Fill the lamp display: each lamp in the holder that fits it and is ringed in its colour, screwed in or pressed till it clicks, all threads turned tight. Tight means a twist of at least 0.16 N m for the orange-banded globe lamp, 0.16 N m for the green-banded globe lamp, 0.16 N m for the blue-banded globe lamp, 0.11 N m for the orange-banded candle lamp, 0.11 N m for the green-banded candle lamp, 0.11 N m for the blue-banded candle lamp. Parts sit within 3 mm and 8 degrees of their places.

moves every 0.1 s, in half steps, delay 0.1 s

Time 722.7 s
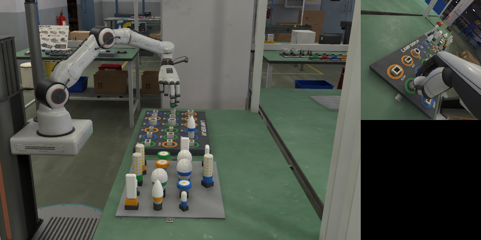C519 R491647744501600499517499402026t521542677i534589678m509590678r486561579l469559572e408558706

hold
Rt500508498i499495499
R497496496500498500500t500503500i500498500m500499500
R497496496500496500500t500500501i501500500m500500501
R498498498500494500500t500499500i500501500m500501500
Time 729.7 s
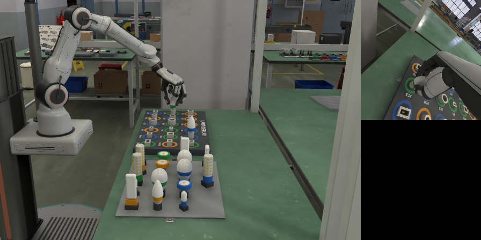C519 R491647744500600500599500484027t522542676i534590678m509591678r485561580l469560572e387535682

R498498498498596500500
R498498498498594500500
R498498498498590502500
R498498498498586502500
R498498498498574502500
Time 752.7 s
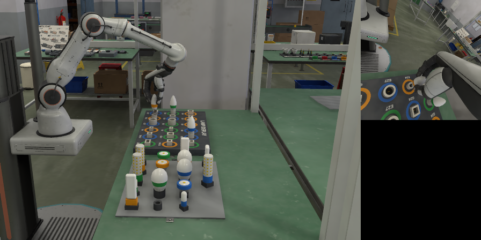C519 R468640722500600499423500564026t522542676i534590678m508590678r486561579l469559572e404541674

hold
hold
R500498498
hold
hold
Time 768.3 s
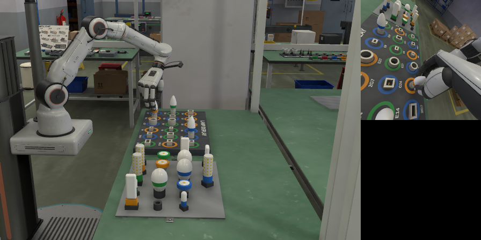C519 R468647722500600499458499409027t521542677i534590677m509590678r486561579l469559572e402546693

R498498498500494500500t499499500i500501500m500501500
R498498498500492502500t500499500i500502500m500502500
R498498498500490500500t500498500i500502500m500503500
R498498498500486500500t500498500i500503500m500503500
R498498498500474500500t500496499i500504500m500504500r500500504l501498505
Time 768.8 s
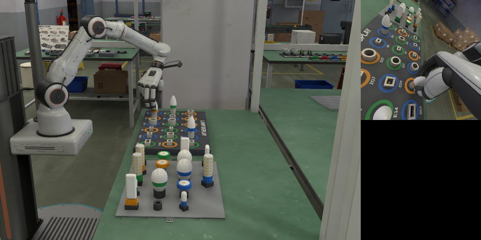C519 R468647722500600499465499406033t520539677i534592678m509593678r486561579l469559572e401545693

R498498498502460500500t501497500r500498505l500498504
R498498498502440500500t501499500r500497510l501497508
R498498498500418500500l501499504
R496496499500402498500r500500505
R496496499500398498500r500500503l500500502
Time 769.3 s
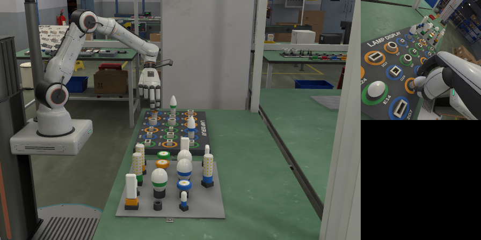C519 R468647722499600499519500402039t521536677i534596678m509596678r486557590l469556580e391539690

R498496498500396498500r500500503
R498496498502398498500i500501500l500500502
R496496499502398500500r500500502l501500502
R496496497502400500500l501500502
R497498496502408498500l501500502
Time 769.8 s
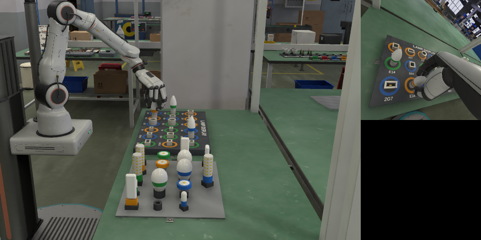C519 R467647722499600499592501460039t521536677i534597678m509596678r486558594l469556583e373529672

R497496496504424497500l500499502
R500496498504438497500
R500496498502448498500
R499498496502458500500
R501498496502464500500
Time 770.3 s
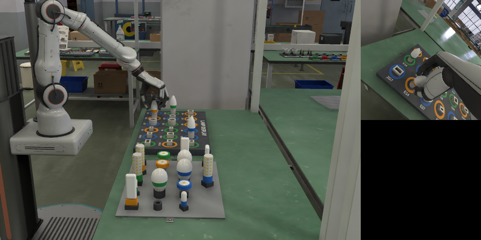C519 R467647722500600498597501523039t521536677i534597678m509596678r486558594l469555585e364527662

R504496497502472500500
R502496498502474500500
R500498498502476500500
R499498496502476500500
R499498496502476500500
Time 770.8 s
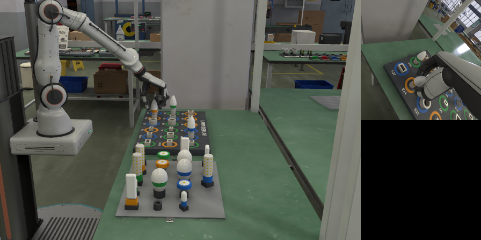C519 R467647722500600499588501548039t521536677i534597678m509596678r486558594l469555585e363527661

R500498498502476500500
R500500498500474502500
R500500500500470502500
R500498498502466500500
R500498498502460500500
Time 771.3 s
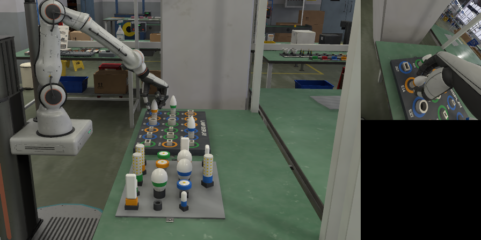C519 R467647722500600499571501571039t521536677i534597678m509596678r486558594l469555585e366527662

R500498498502452500500
R500498498500444500500
R500498498500432500500
R500500498500422502500
R500502498500412502500
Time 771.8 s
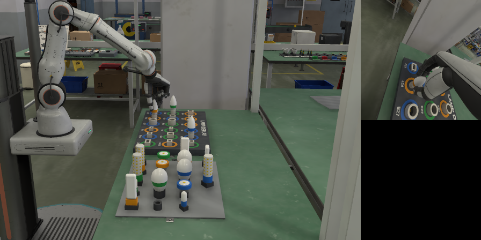C519 R467647722501600499528501596039t521536677i534597678m509596678r486558594l469555585e375528663

R499500496500404502500
R499500496499398504500
R499502496499400504500
R500502498499410504500
R500502498496428503500
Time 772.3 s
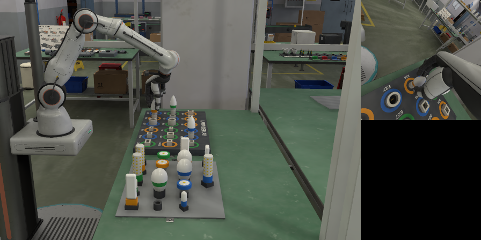C519 R467647722501600501442500581039t521536677i534597678m509596678r486558594l469555585e398537670

R499500496496460503500
R497500496496484503500
hold
hold
hold
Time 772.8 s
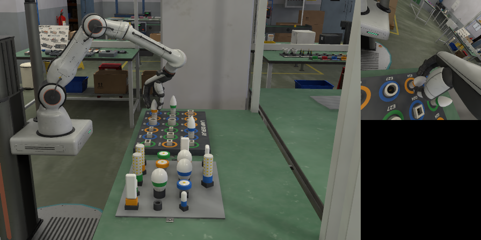C519 R468647722500600500423500564039t521536677i534597678m509596678r486558594l469555585e406542674

hold
R498498498500504500500t500506500i500496500m500495500
R498498498500508500500
R497498496500510500500t500505500i500496500m500495500
R497498496500510500500t501500500i500496500m500495500
R498498498500512500500m500499500
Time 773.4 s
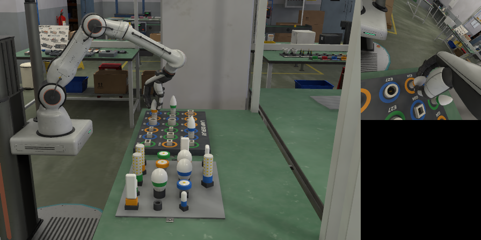C519 R467647722500600499426500567031t521540677i534593678m509592678r486558594l469555585e406541674

R498498498500514500500t501500500i500496501
R497498496502520500500t501507499i499500500m500497499r500500499l501501499
R497498496502532498500t501515496i499496498m499493497r500500496l501501497
R497498496500562498500t502519495i499494498m499491497l501501496
R498498498500590498500t502519494i499492497m499490496r500500496l501501496
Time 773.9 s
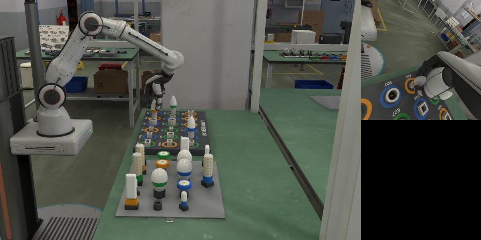C519 R467647722499600499440500580028t521542677i533591678m509591678r486558593l470556584e402539671

R496496499502602498500t502521494i499491497m500489496r500500496l501501496
R496496499502602498500t502523493i498490497m500488496r500500496l501501497
R496496499502596498500r500501496l500501497
R496496499501586496500r500501496l500501497
R496496499499574496500r500501496l500501497
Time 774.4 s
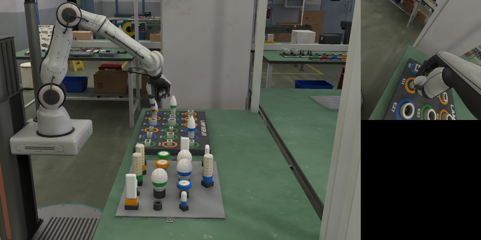C519 R467647722498600499523501597026t521542676i533590677m509590678r486558586l470557577e380529665

R498496498499562496500
R498496498500550498500t501522493r499501497l500501497
R498496498500542498500
R498498498498536498500r500502498
R498498498498532498500
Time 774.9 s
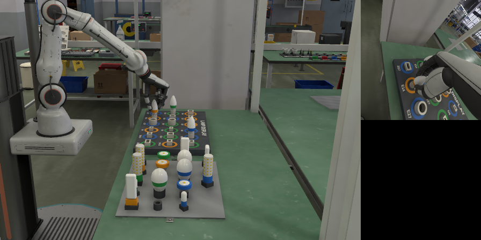C519 R467647722499600500571501570026t521543676i533590678m509590678r486559581l469559573e367527662

R498496498498528498500
R498496498500526500500
R500498498500524500500
R500496498500524500500
R498496498498524500500
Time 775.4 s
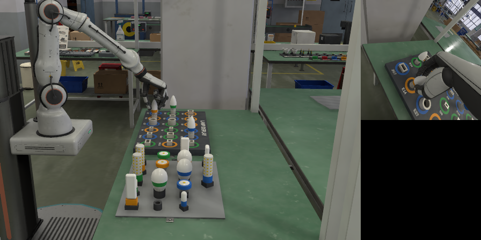C519 R467647722500600500589500547026t521543676i533590678m509590678r486560580l469559572e363527661

R498498498498526500500
R498498498500528500500
R498498498500532500500
R498498498498538500500
R500498498498548500500
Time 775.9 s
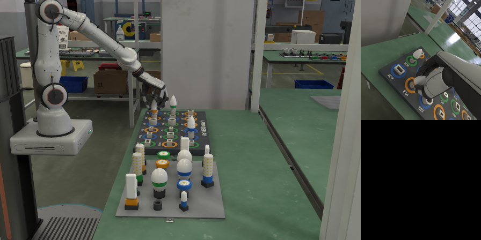C519 R467647722500600500597500525026t521543676i533590678m509590678r486560580l469559572e363527661

R500498498500558500500
R500496498500570500500
R500498498498584502500
R500498498498596502500
R500496498498602500500
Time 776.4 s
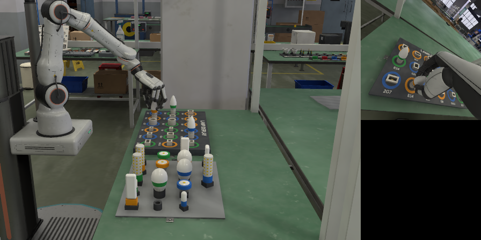C519 R467647722500600500594500466026t521543676i533590678m509590678r486560580l469559572e370528669

R500496498498598500500
R500498498500588502500t500523493r499501499
R500498498501574504500
R500496498501558504500
R499496496500544502500
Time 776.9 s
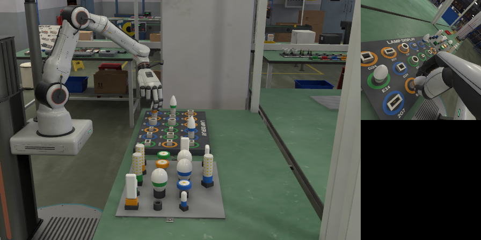C519 R468647722501600499536499407026t520542676i533590677m509590678r486561580l469559572e385535686

R497498496500540502500t502521494i499492497m499489495
R497498496500542502500
R497496496500542502500t504523494i499492498m499488495
R496496497500542502500
R497498496502542502500t506523493
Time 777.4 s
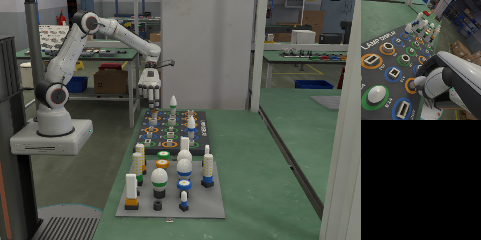C519 R468647722501600499497499400026t517542676i534588677m509590678r486561580l469559572e394541691

R497498496502542502500
R498498498502542502500t508523493
R498498498502536502500
R498498498502520502500t511522493i498492497
hold
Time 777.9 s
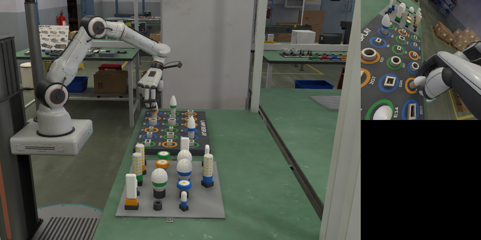C519 R468647722500600499461499408024t514543676i534588677m509589678r486561580l469559572e401546694

R498498498500500500500t513522494
hold
hold
Rt514522494i497490497
hold
Rt513520495i497491498m500490497
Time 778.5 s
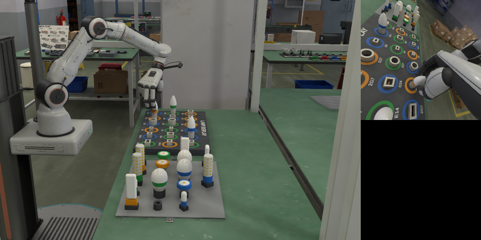C519 R467648722500600499460499408025t515543676i534589677m509589678r486561580l469559572e402546694

R500500498t506509498i499496499m500496498
R500502498t499500500i501500500m500501500
Rt500499500i500501500
Rt501499500i500502500m500502500
Rt501498500i500502500m500502500
Rt501497500i500504500m500504500
Rt504495500i499505500m500506500r500497504l501498505
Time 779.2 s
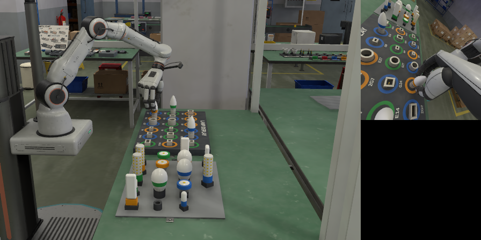C519 R468648722500600499459499409031t514540676i535592678m509592678r486561580l469559572e402546694

Rt505499500i499501500m500501500r501495506l500498504
R497482496t505495500i499505500m500505500r500498508l501497508
R499458494502500500500t503491500i500510500m500509500r500499505l500499505
R503438477502496500500t502485500i500515500m500515500r500500503l500500504
R510428450502490500500r500500503l501500502
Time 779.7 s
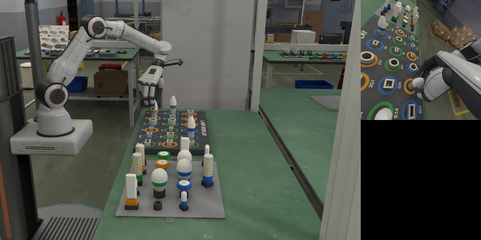C519 R468640720500600500460500408056t521528676i534606678m509605678r486557589l469556581e400544691

R514438425500484500500r500500503l501500502
R520454405498480500500r500500503l501500502
R522476394498476500500r500500503l500500502
R524490392498476500500l500499502
R524496392498476500500
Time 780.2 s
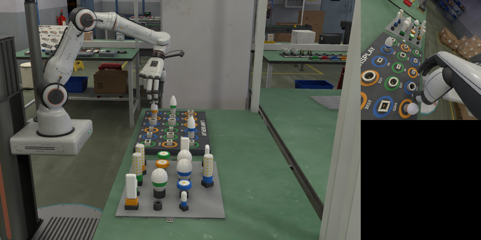C519 R473630699500600501476501403068t521522676i534611678m509611678r486557593l469556584e393536680

R523496388498476498500
R523496388498476498500
R522498390498478498500
R524498390498478498500
R524498390498476498500
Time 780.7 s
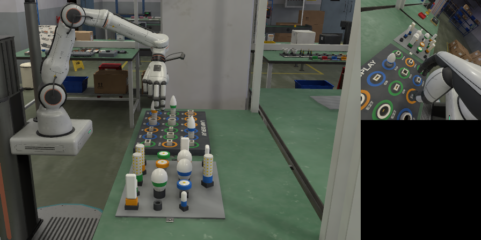C519 R480630669499600501498501400068t521522676i534611678m509611678r486557594l469555585e385531669

R524498392498476498500
R524498390496476499500
R523498388496476499500
R524498390498476498500
R524498392497478496500
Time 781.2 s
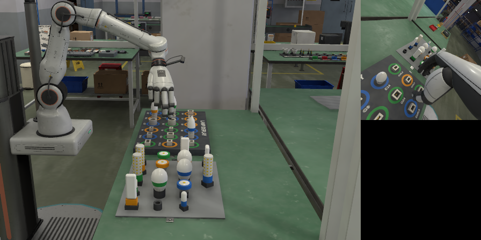C519 R487629640498600501521501402068t521522676i534611678m509611678r486557594l469555585e379529661

R524498392497478496500
R524498390498476498500
R524498390498476498500
R523498388497476496500
R524498390497478496500
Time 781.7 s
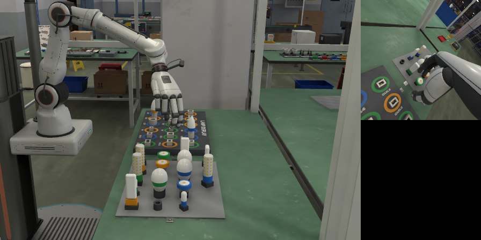C519 R494629608498600501544502410068t521522676i534611678m509611678r486557594l469555585e380529654

R526498390497478496500
R526498392497478496500
R524498392498476498500
R524498390498476498500
R524502392497478496500
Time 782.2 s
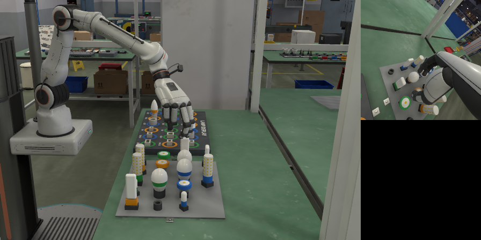C519 R501629582497600501561502421068t521522676i534611678m509611678r486557594l469555585e387532646

R524508390497478496500
R521520400499480496500
R519534417499482496500
R512540442497488496500
R506540471497494496500
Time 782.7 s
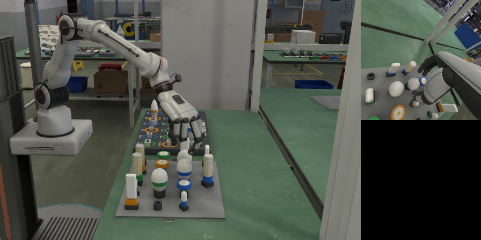C519 R507634556498600501575502434068t521522676i534611678m509611678r486557594l469555585e397540632

R501528490
R500514498
hold
hold
hold
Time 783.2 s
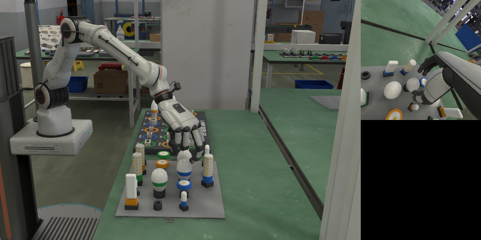C519 R507639553499600500576501435068t521522676i534611678m509611678r486557594l469555585e399542629

R498498502
hold
R499498504
R499498506
hold
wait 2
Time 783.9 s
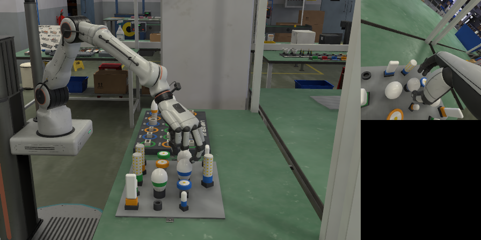C519 R507640554499600500576501435068t521522676i534611678m509611678r486557594l469555585e399542629

R496522501500498500500t500505500i500495500m500495500
R496546499
R496554501m500496500
R496540501t500503500i500496500m500496500
R496524501i500496500m500496500
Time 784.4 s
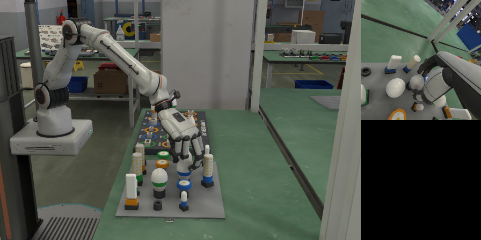C519 R507649554499600500577501436058t521526676i534606678m509606678r486557594l469555585e401544628

R498510500t500503500i500496500m500496500
Rt500503500i500496500m500496500
Ri500496500m500496500
Rt500498500i500496500m500496500
Rt500502500i499500500m501500500
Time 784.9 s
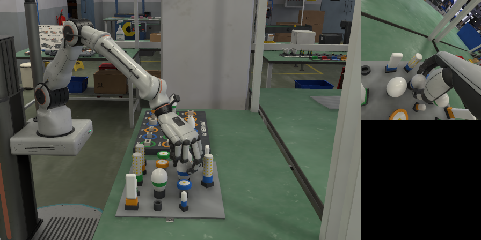C519 R507651554499600500577501436050t522529676i534600678m509600678r486557594l469555585e402544627

Rt500509499i499499499m500498499r500501497l501501497
Rt501515498i499496499m500496498r500500496l501501496
R498494502t501514498i500494499m500494498r500500496
R498480502t501513498i500492499m500493498r500500496l501501496
R498462500t501513498i499492499m500492498r500500496
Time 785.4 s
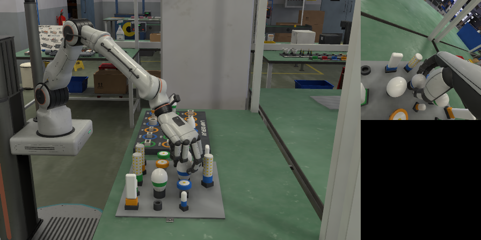C519 R507651554499600500577501436047t522531676i534600678m509600677r486557589l470556581e402544627

R498434500r500501496l501501497
R496414503500498500500t501514498r500501496l500501497
R495398511500494500500
R493398523500488502500r499501496l500501497
R489410542500476502500
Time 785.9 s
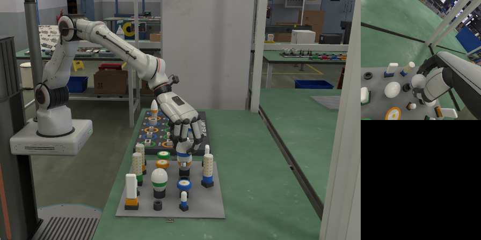C519 R507630555499600500578500438047t522531677i534599678m509599677r486558584l470558576e397540630

R483432557500468500500r499501497l500501497
R480456565500464500500
R480476565502462500500r500502498
R482490565502462502500
R480496565502462502500
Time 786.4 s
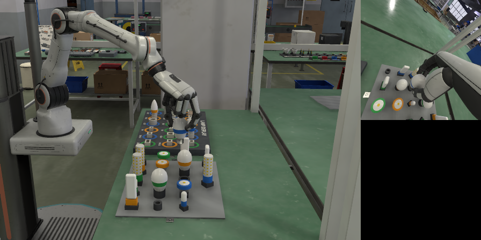C519 R503617570499600498594500465047t522531677i534599678m509599677r486560580l469559573e388534637

R480502565504462499500
R480504565504464499500
R482506563502464500500
R482506565502462502500
R480508565502462502500
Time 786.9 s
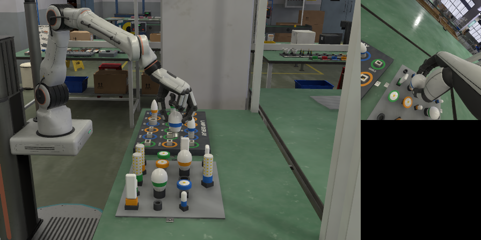C519 R498618587499600498600501499047t522531677i534599678m509599677r486560579l469559572e382531642

R480506565502464502500
R480508565504464501500
R482508565504462501500
R480508565502462502500
R482506565502464500500
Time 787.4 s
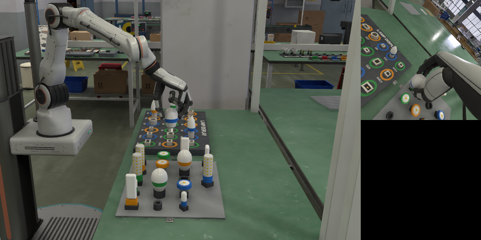C519 R493619605499600498594501533047t522531677i534599678m509599677r486560579l469559572e380530645

R480506565502462500500
R480508565502462502500
R482508563502464502500
R480508565502462502500
R480506565502462502500
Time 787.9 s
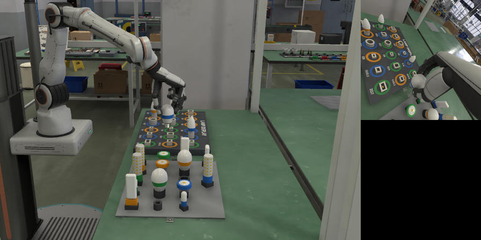C519 R489621622500600498578501563047t522531677i534599678m509599677r486560579l469559572e379530647

R480506565502464502500
R482508565502464502500
R482508563502462502500
R480508565503462504500
R480506563502464502500
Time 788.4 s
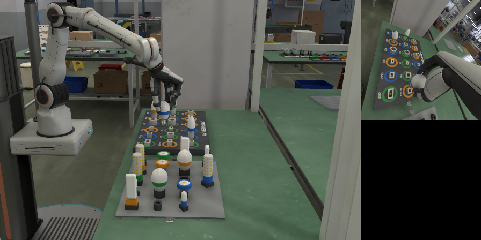C519 R484623639500600498551501586047t522531677i534599678m509599677r486560579l469559572e380530649

R482506563502464502500
R482506563502464502500
R482506565502462502500
R480508563500462502500
R482508563500462502500
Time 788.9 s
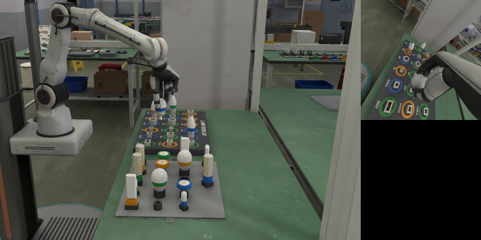C519 R479624656500600499519501598047t522531677i534599678m509599677r486560579l469559572e382530651

R482506565502464502500
R482506563502464502500t501515497i500494499m499494499r499501500
R480506563502462502500
R480506563500464502500
R480508563500464502500
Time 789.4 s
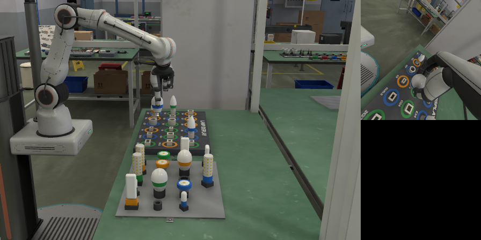C519 R475626673500600499484501599047t522531676i534600678m508600678r485561580l469559572e386531654

R480508563502464502500
R482508563502464502500
R482512563502462500500
R482516561502464500500
R483522555500468502500
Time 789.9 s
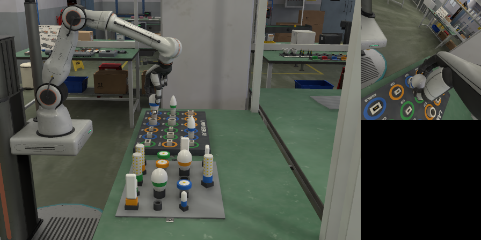C519 R469629692501600499448501585047t522531676i534600678m508600678r485561580l469559572e392533661

R484528547500472502500
R490532532502482500500
R494530515502492500500
R497516504502496500500
hold
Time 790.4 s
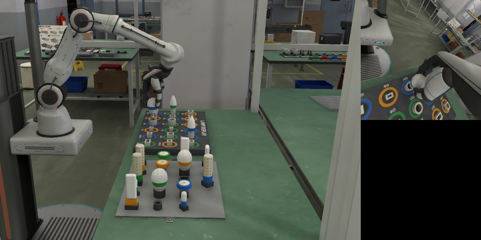C519 R467637700500600499435501576047t522531676i534600678m508600678r485561580l469559572e397535664

hold
hold
hold
hold
R497498496
R497498494
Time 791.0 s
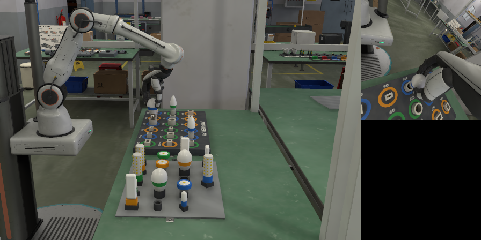C519 R467637700500600499435501576047t522531676i534600678m508600678r485561580l469559572e397535664

hold
hold
hold
R498502500
R498506500
R500508500
